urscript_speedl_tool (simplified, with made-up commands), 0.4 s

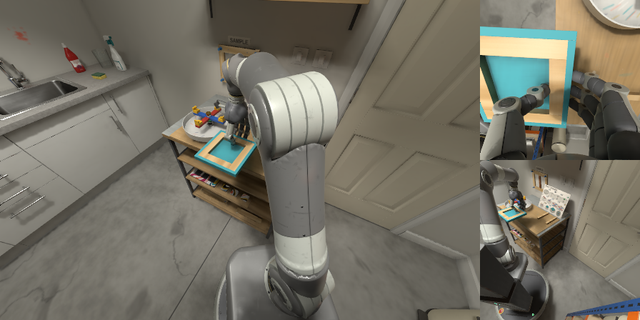R -16 477 571, -2 100 -3, 49 4 87, 35, tips 0 -30 175, 30 28 177, 0 28 178, -30 28 178. Base. Camera 1480, 0 74 67, 100 0 0

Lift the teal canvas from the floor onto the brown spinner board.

speedl(in_tool([-0.009, 0.020, 0.016, 0.00, 0.00, 0.00]), a=5)
rq_move(222)
set_thumb([0.000, 0.000, 0.000])
set_index([0.000, 0.000, 0.000])
set_middle([0.000, 0.000, 0.000])
set_ring([0.000, 0.000, 0.000])
set_base([0.000, 0.000, -0.002])
